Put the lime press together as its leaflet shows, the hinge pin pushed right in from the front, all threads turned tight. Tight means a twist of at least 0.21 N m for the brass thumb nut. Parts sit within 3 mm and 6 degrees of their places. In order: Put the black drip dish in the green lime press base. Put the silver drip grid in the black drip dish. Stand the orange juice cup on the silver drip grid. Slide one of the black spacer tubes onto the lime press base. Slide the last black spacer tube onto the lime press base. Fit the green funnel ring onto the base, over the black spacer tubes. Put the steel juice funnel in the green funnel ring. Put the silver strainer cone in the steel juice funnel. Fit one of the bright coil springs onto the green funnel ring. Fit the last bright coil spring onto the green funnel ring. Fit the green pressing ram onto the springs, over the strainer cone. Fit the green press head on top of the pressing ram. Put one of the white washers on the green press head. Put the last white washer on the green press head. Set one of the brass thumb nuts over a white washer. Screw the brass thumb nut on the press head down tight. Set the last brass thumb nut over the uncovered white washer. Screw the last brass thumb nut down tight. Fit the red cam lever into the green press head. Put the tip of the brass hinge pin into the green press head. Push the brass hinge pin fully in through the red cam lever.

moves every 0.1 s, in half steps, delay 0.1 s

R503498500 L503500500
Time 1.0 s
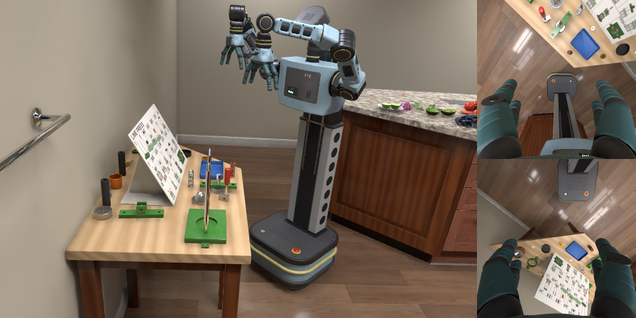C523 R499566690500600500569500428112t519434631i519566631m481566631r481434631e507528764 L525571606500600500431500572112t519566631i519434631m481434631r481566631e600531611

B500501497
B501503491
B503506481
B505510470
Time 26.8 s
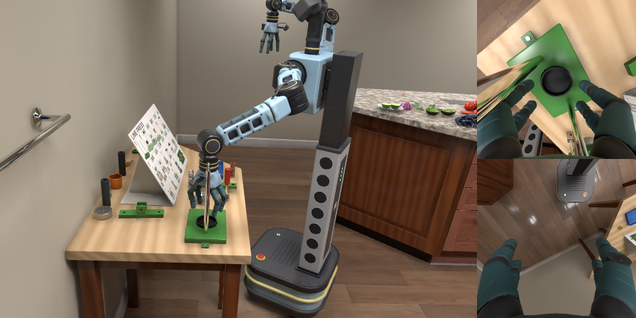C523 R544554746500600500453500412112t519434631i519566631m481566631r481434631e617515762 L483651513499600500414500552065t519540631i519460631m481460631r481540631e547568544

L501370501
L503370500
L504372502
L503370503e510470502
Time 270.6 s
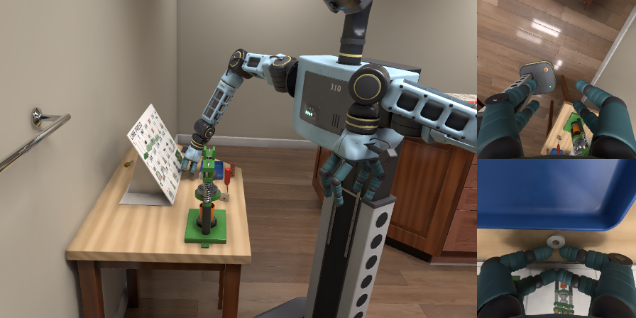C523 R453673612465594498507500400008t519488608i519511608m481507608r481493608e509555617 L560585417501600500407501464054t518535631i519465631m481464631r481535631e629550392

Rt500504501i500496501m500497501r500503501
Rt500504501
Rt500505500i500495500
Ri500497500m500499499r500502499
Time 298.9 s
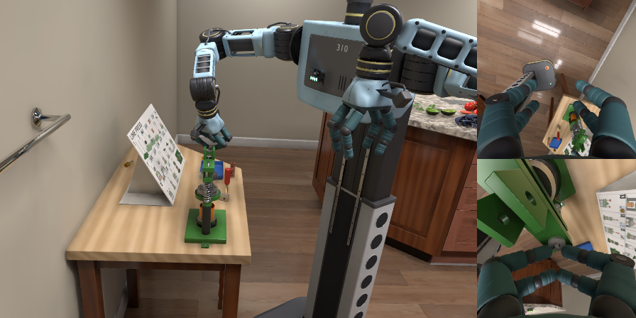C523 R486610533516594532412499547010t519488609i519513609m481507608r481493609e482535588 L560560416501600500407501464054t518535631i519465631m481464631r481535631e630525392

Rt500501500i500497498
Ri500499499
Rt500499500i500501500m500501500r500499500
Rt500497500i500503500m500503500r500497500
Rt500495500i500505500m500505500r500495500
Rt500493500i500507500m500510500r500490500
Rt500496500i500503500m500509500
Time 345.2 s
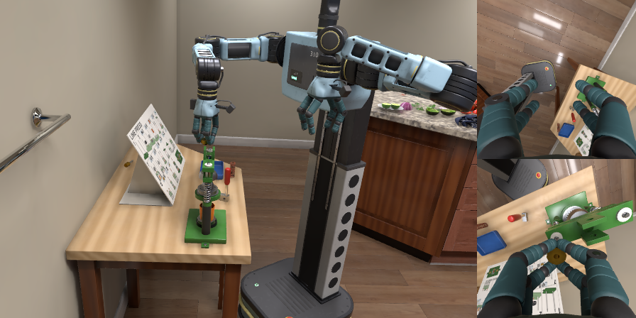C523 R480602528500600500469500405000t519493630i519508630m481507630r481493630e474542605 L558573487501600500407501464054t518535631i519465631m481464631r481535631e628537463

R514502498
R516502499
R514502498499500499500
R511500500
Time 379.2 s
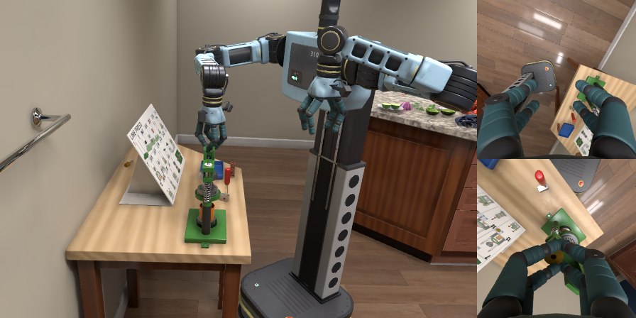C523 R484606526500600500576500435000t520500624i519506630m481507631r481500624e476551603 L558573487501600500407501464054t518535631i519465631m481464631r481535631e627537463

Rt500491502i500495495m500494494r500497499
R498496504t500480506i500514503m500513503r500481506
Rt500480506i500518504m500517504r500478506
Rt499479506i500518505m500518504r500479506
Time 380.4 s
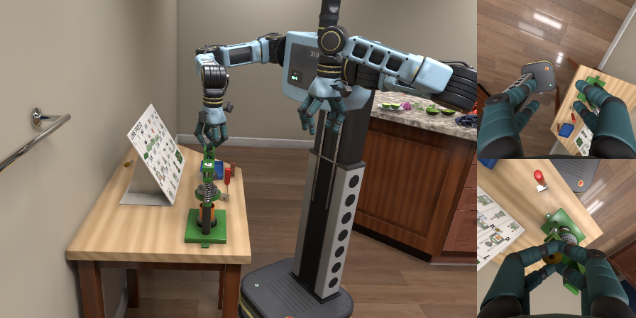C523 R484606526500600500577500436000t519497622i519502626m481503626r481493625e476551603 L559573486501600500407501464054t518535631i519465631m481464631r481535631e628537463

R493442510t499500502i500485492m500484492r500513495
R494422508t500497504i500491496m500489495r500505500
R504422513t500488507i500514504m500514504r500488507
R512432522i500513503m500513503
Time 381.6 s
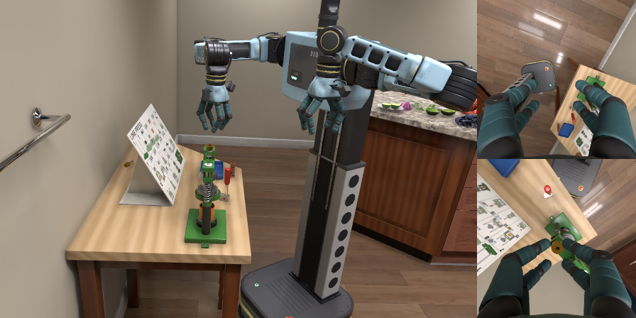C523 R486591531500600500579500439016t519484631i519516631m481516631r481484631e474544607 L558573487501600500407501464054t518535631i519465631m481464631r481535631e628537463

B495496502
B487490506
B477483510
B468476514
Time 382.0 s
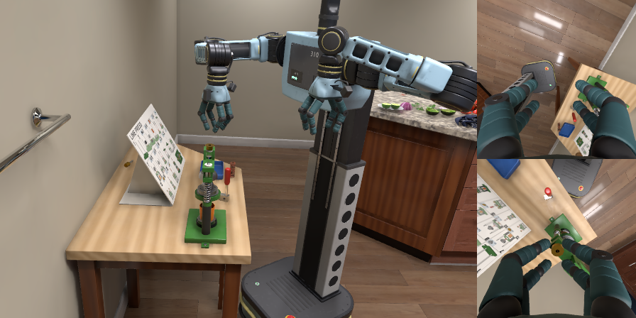C523 R487592533500600500580500440016t519484631i519516631m481516631r481484631e475544609 L560573489501600501407501463054t518535631i519465631m481464631r481535631e629537465

B460470517
B453465519
B449461521
B446458523
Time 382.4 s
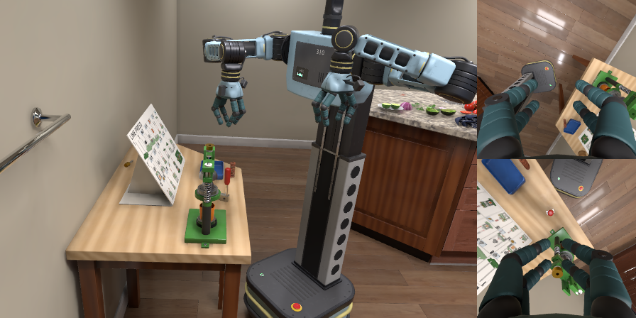C523 R498591550500600500583500444016t519484631i519516631m481516631r481484631e480544622 L573573509501600500409501458054t518535631i519465631m481464631r481535631e642537486

B445457524
B445458524
B447459523
B450462521
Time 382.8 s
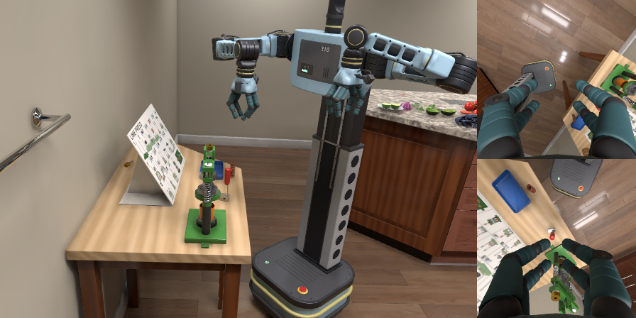C523 R510591570500600500586500450016t519484631i519516631m481516631r481484631e488544641 L588573535501600500412501452054t518535631i519465631m481464631r481535631e658537516

B455466519
B462472516
B470477513
B479484509
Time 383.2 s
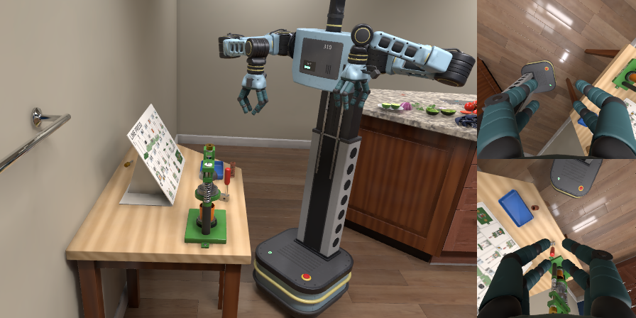C523 R519591588500600500589500454016t519484631i519516631m481516631r481484631e493544657 L598572557501600500415500448054t518535631i519465631m481464631r481535631e669537542

B489491505
B497495502
B503489502
B507477504
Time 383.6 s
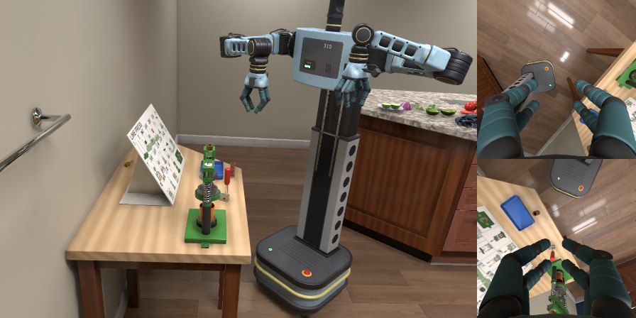C523 R520591592500600500589500455016t519484631i519516631m481516631r481484631e494544663 L600573562501600500415501447054t518535631i519465631m481464631r481535631e672537551

B511464506
B515453507
B517444508
B519438510
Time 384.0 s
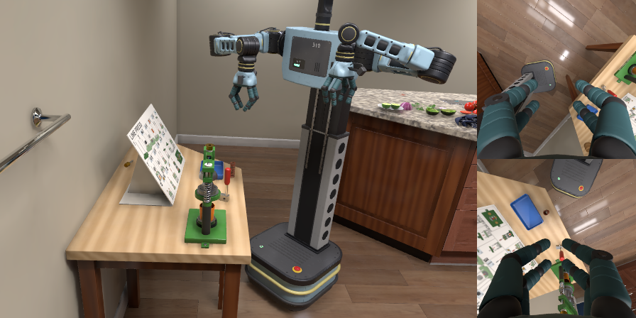C523 R507591598500600500590500457016t519484631i519516631m481516631r481484631e482544669 L587573570500600500416501445054t518535631i519465631m481464631r481535631e661537558

B519436511
B520436511
B519439510
B517444509
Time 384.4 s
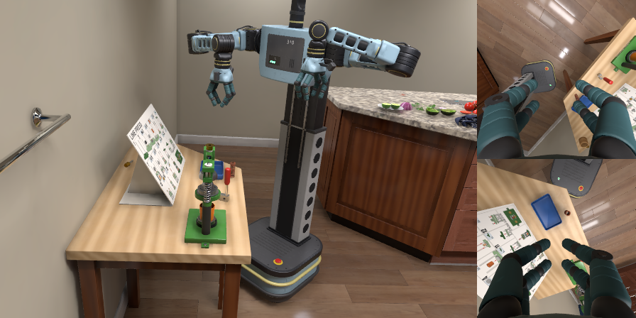C523 R485591608500600500591500460016t519484631i519516631m481516631r481484631e459544678 L566573582501600500418501443054t518535631i519465631m481464631r481535631e642537574

B514451507
B511461506
B508474504
B504487502
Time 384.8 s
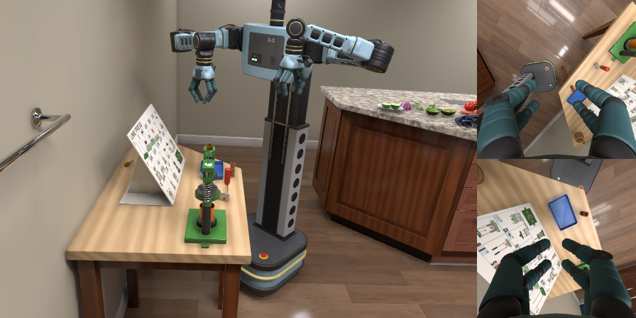C523 R469591617500600500592499462016t519484631i519516631m481516631r481484631e440544685 L550572592501600500419501441054t518535631i519465631m481464631r481535631e626537585

hold
hold
hold
hold
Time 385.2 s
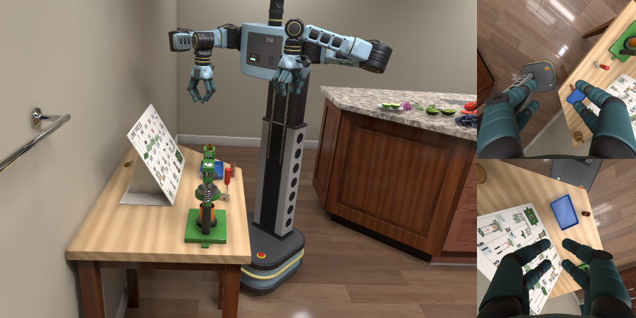C523 R469591616500600500592500462016t519484631i519516631m481516631r481484631e437544686 L550573592500600500419501441054t518535631i519465631m481464631r481535631e623537587

hold
hold
hold
hold
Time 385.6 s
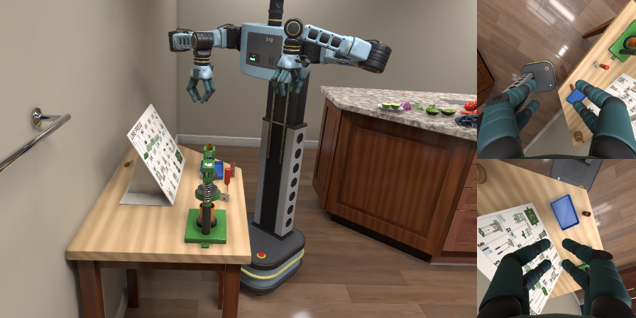C523 R468591617500600500592500462016t519484631i519516631m481516631r481484631e437544686 L549573592501600500419501441054t518535631i519465631m481464631r481535631e623537587

hold
hold
hold
R478512529500510500500t500497500i500503500m500503500r500497500
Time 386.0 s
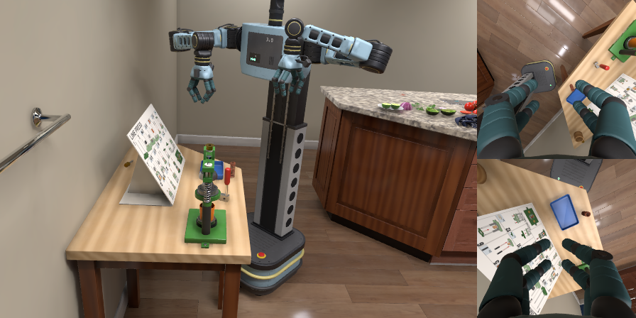C523 R468591616500600500592500462016t519484631i519516631m481516631r481484631e437544686 L550573592501600500419501441054t518535631i519465631m481464631r481535631e623537587

R455526555500518500500t500487500i500513500m500513500r500487500
R432542582500530500500
R417550599500536500500
R411554607500538500500
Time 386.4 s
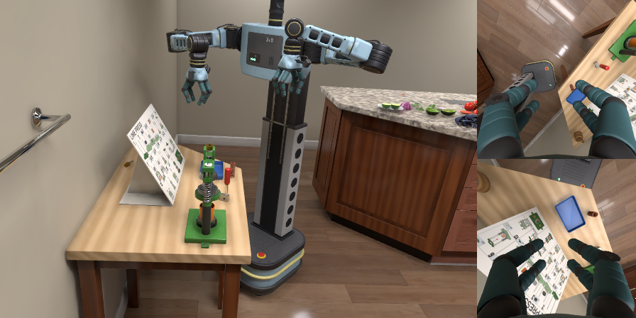C523 R461595624500600500588500453038t519472631i519526631m481526631r481474631e434546693 L550573592501600500419501441054t518535631i519465631m481464631r481535631e623537587

R409556611500540500500
R409556611501540499500
R408556612501540499500
R406556611501540499500
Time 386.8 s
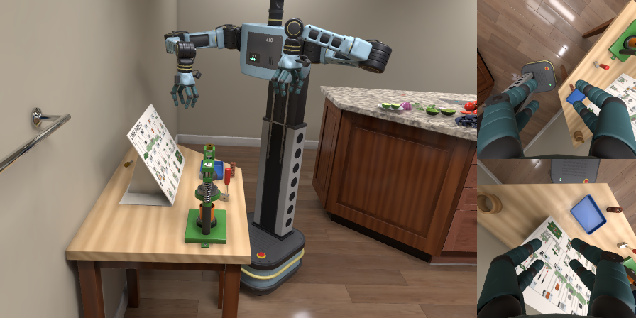C523 R447604641500600499576499435042t519471631i519529631m481529631r481471631e428549713 L550573592501600500419501441054t518535631i519465631m481464631r481535631e623537587

R406556611501540501500
R406556611501540501500
R406556611501540501500
R409556611501540501500
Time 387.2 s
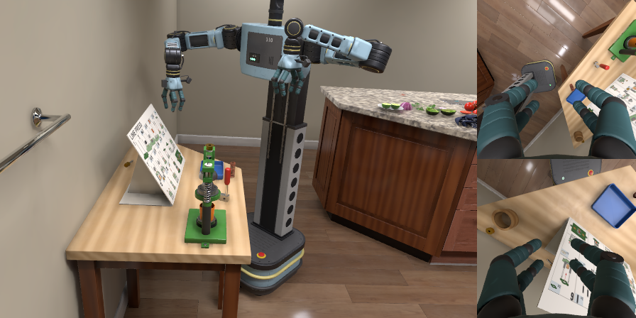C523 R432613658500600499560499420042t519471631i519529631m481529631r481471631e428551732 L550573592501600500419501441054t518535631i519465631m481464631r481535631e623537587

R409556611501540501500
R408556610501540501500
R406556611500540500500
R406556611500542500500
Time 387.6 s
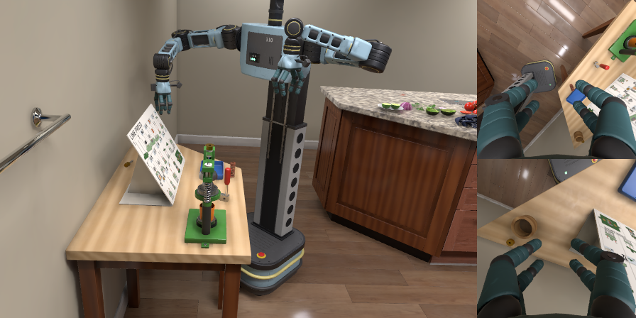C523 R418622674500600500542500409042t519471631i519529631m481529631r481471631e432549746 L549573592501600500419501441054t518535631i519465631m481464631r481535631e623537587

R408558610500542500500
R409562608501542501500
R412566605501540501500
R418576600501540501500
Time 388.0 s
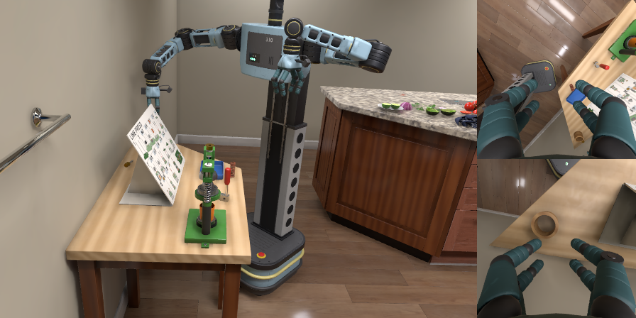C523 R403631691501600500520499402042t519471631i519529631m481529631r481471631e435548754 L549573592501600500419501441054t518535631i519465631m481464631r481535631e623537587

R424586592501538501500
R439594575500536503500e494522481
R454600556500532503500
R472594534500526503500
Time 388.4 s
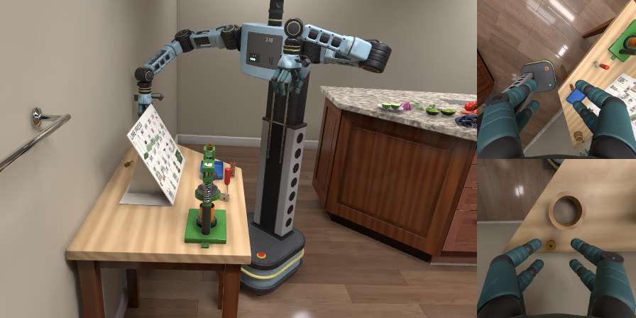C523 R392645705501600500500500400042t519471631i519529631m481529631r481471631e436551754 L549573593501600500419501441054t518535631i519465631m481464631r481535631e623537587

R487582518500518503500
R495562507
R501542501
hold
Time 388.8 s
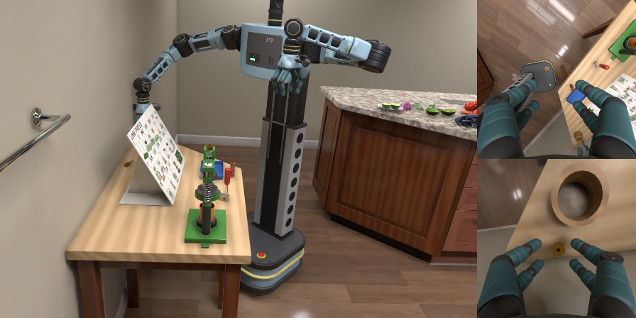C523 R388658708501600500490500400042t519471631i519529631m481529631r481471631e434556749 L549573592501600500419501441054t518535631i519465631m481464631r481535631e623537587

hold
R501502499
hold
hold
hold
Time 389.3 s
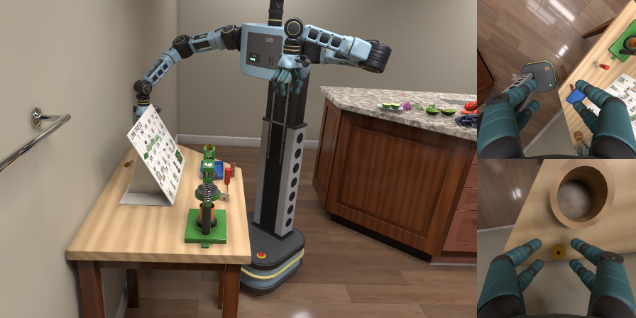C523 R389660708500600500490500401042t519471631i519529631m481529631r481471631e434557748 L549573592501600500419501441054t518535631i519465631m481464631r481535631e623537587

hold
hold
R503498500
R504498499
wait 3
R500520497
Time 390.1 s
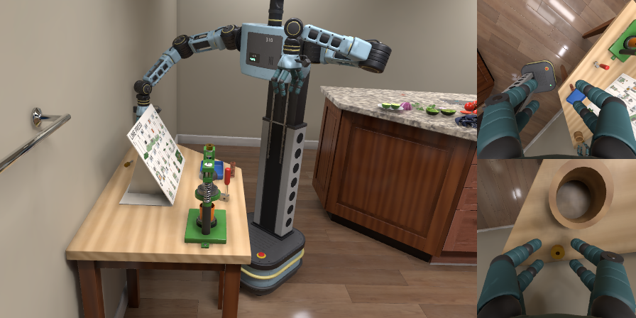C523 R389660708500600500490500401042t519471631i519529631m481529631r481471631e434557748 L549573592501600500419501441054t518535631i519465631m481464631r481535631e623537587

R500542494503502500500t500504500i500495500m500495500r500505500
R500556494
R500554497t500505500m500495500r500505500
R500538500t500504500i500495500m500495500r500505500
